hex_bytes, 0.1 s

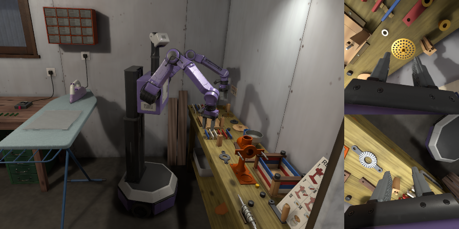R 246 600 1278, 0 100 0, -82 0 57, 44. L 483 606 1926, 9 99 -11, 76 0 65, 48. Base. Camera 760, 1 38 93, 100 -4 0

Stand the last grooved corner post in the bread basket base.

80080080080080080088C80084A8017DF7EF7177DC800800800
